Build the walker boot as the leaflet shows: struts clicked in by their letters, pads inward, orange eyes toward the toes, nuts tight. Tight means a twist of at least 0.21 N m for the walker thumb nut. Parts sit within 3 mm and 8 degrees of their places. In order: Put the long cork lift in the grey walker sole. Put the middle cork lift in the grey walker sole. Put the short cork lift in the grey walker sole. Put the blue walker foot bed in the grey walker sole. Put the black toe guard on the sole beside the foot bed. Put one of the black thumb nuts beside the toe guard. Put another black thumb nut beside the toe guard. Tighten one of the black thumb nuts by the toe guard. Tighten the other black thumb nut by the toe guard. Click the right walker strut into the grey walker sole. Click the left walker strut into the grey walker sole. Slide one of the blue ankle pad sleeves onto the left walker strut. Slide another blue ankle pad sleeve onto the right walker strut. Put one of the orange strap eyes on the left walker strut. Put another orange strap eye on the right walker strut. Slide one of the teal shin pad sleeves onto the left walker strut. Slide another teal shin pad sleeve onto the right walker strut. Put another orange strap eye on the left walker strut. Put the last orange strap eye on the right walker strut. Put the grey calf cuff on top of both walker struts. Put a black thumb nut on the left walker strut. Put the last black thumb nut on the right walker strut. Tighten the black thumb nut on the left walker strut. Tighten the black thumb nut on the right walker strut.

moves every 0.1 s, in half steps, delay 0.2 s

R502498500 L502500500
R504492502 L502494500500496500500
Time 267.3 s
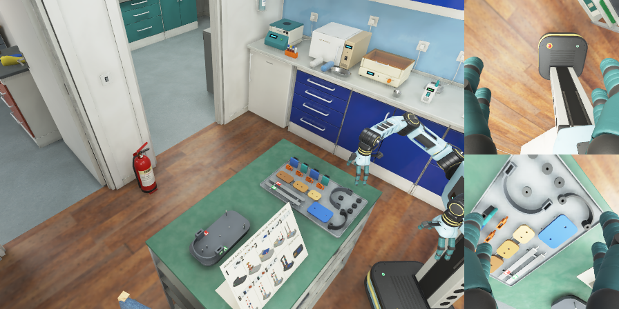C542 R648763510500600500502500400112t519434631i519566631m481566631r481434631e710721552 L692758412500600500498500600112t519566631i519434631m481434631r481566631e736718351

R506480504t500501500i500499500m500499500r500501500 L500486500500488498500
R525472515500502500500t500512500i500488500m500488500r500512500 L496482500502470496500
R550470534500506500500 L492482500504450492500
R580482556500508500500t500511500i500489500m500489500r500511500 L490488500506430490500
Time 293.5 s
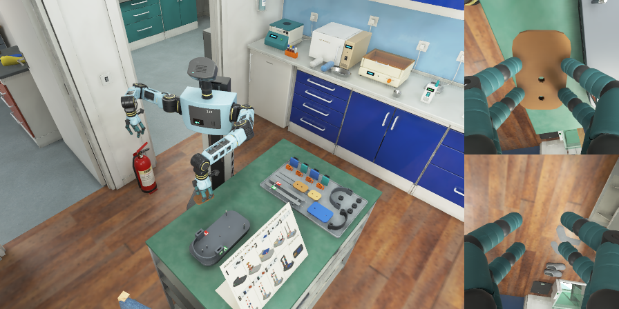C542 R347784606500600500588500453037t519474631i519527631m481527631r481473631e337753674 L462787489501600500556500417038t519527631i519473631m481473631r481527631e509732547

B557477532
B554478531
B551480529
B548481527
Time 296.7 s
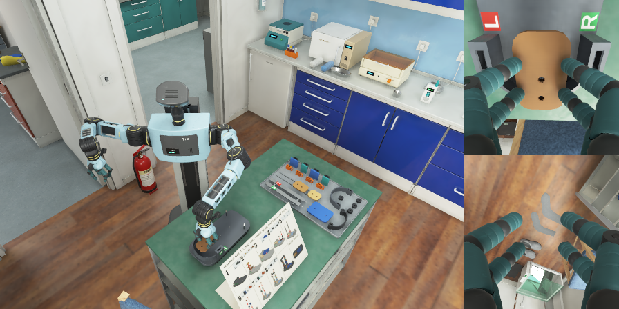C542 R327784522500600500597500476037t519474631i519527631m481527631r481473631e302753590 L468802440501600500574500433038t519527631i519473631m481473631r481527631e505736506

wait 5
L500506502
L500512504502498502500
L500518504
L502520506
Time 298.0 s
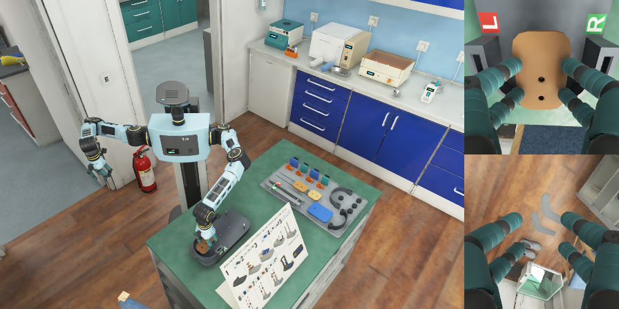C542 R327784522500600500597500476037t519474631i519527631m481527631r481473631e302753590 L468806441500600501575501434038t519527631i519473631m481473631r481527631e505738506

L502520502
L502516502
L502510502
hold
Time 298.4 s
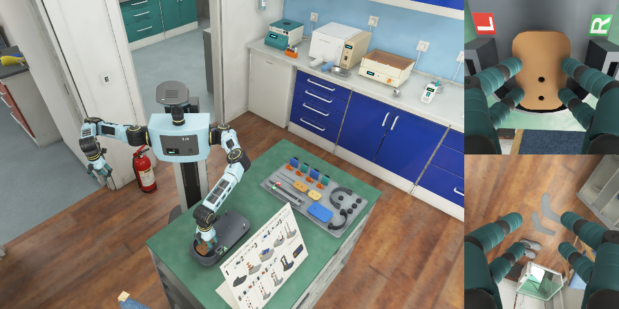C542 R327784522500600500597500476037t519474631i519527631m481527631r481473631e302753590 L468809440500600501575501434038t519527631i519473631m481473631r481527631e505739506

hold
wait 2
L502506502t500480493i500530488m500530488r500470488
L502514502t500475491i500537483m500537483r500463483
L502520502t500474490i500538482m500538482r500463482
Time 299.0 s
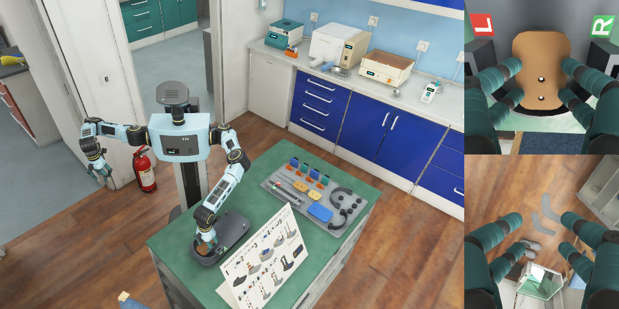C542 R327784522500600500597500476037t519474631i519527631m481527631r481473631e302753590 L468811441500600501575501434038t519527631i519473631m481473631r481527631e505740506

L500520502t500475490
L500514502t500481494i500529489m500529489r500472489
Lt500495498i500511497m500511497r500490497
Lt500504500i500497500m500497500r500504500
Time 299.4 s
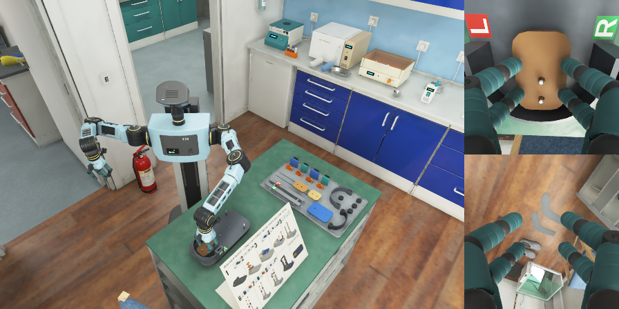C542 R327784522500600500597500476037t519474631i519527631m481527631r481473631e302753590 L468814441500600501575501434037t519526631i519473631m481473631r481527631e505742505

Lt500506500i500495500m500495500r500506500
L502500502t500507501i500494500m500494500r500507500
Lt500504501r500505500
Lt500501500i500498500m500498500r500502500
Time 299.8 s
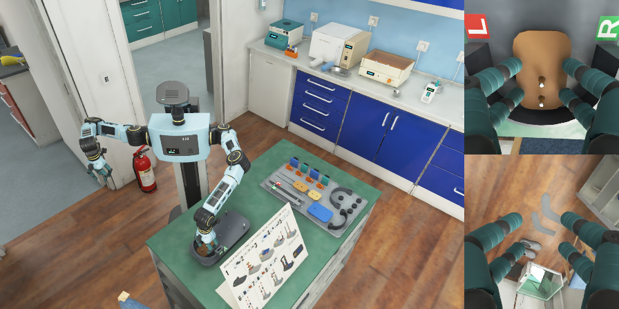C542 R327784522500600500597500476037t519474631i519527631m481527631r481473631e302753590 L468814441500600501575501434041t519529630i519472631m481472631r481528631e504742505

hold
Lt500499500r500499500
hold
hold
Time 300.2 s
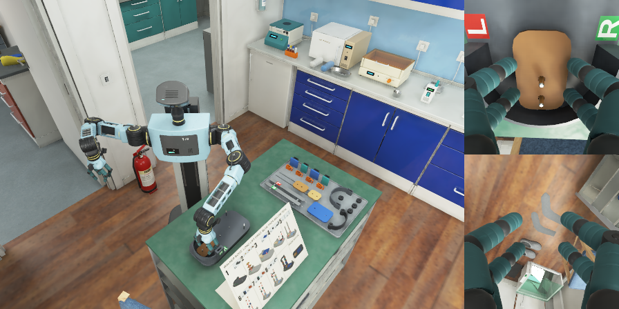C542 R327784522500600500597500476037t519474631i519527631m481527631r481473631e302753590 L468814441500600501575501434048t519532631i519468631m481468631r481532631e505742505

L502486502
L504472502
L510444508500504500500
L519426517500508500500
L548430538500518500500
L577450562500526500500
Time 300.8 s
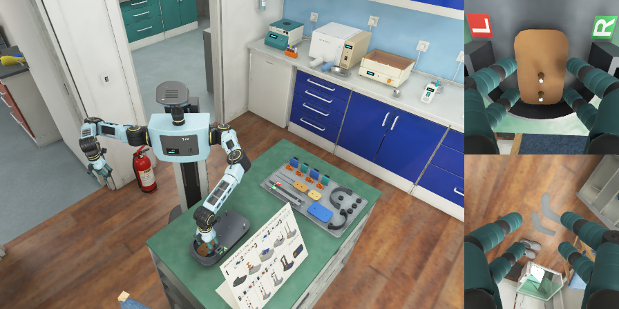C542 R327784522500600500597500476037t519474631i519527631m481527631r481473631e302753590 L468811441500600501574501433048t519532631i519468631m481468631r481532631e505740506

L600476579500534500500
L612492587502538500500e613482575
L614500591502542500500
L614504591502542500500
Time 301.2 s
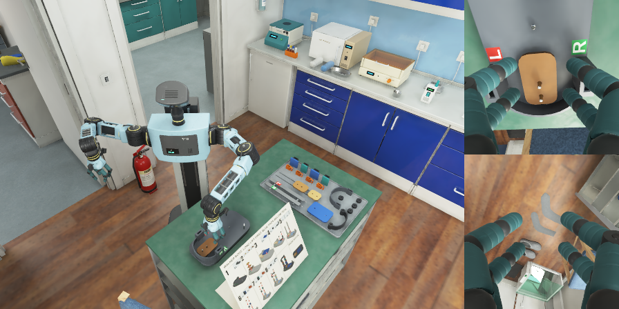C542 R327784522500600500597500476037t519474631i519527631m481527631r481473631e302753590 L478801448500600500566500425048t519532631i519468631m481468631r481532631e518734513

L612504591502542500500
L612504591502540500500
L612504591502542500500
L612506591502542500500
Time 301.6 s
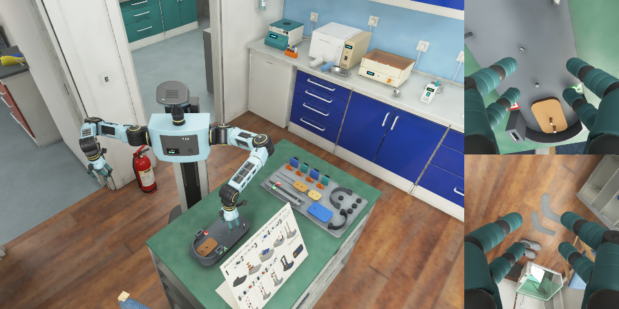C542 R327784522500600500597500476037t519474631i519527631m481527631r481473631e302753590 L496801463500600500547500412048t519532631i519468631m481468631r481532631e536734527

L612506591502542500500
L612506591502540498500
L612506591502540498500
L612504591502540498500
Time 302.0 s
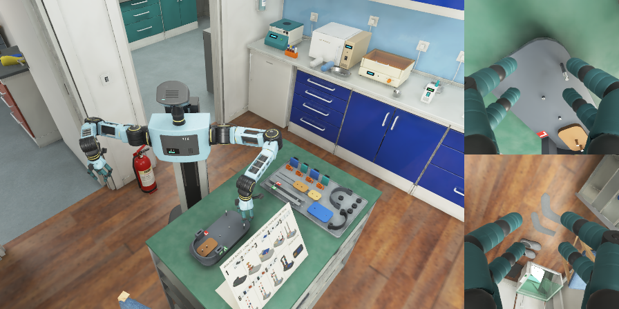C542 R327784522500600500597500476037t519474631i519527631m481527631r481473631e302753590 L514802477499600499525500403048t519532631i519468631m481468631r481532631e549741546

L612506591502542498500
L612504589502542498500
L612506589502542498500
L614506591502540498500
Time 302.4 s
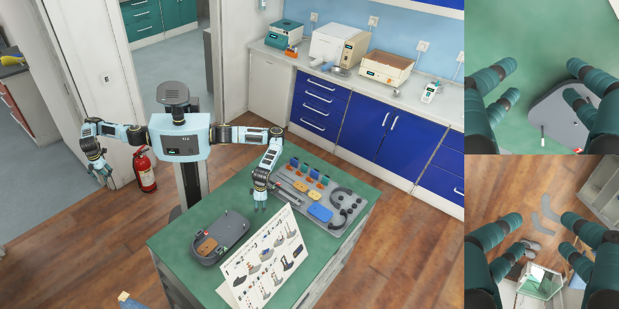C542 R328784522500600500597500476037t519474631i519527631m481527631r481473631e302753590 L532803492499600499502499400048t519532631i519468631m481468631r481532631e554753565

L612506591502540498500
L612506591502540498500e480532581
L612504591502540498500e480510577
L614504591502540498500e483488569
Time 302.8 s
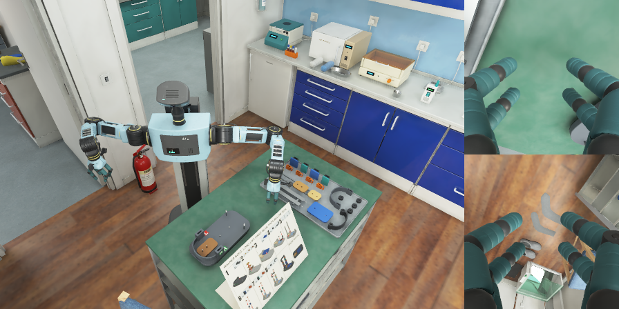C542 R328784522500600500597500476037t519474631i519527631m481527631r481473631e302753590 L550803506499600499479499402048t519532631i519468631m481468631r481532631e553763581

L614504591502542498500
L614504591502542498500e483480555
L612504591502542498500e486482543
L610508589502540498500
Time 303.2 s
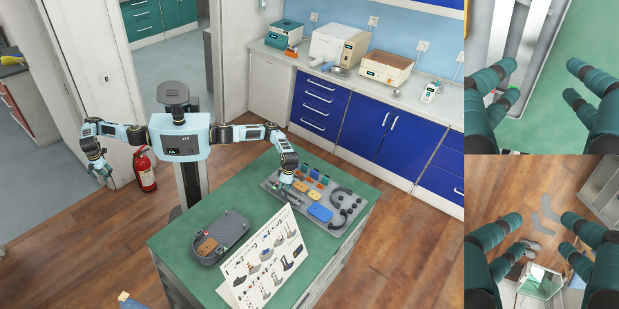C542 R328784522500600500597500476037t519474631i519527631m481527631r481473631e302753590 L571804522499600499455499411048t519532631i519468631m481468631r481532631e549763595

L600520581502536498500
L585534568500530498500
L558542547500520498500
L533540528500512498500
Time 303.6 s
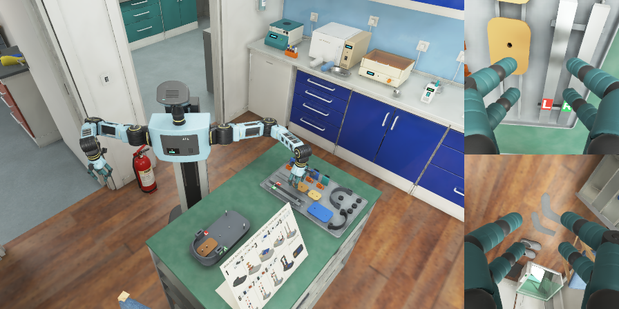C542 R328784522500600500597500476037t519474631i519527631m481527631r481473631e302753590 L588806536499600500437499423048t519532631i519468631m481468631r481532631e547761600

L513528513
hold
L500504502
hold
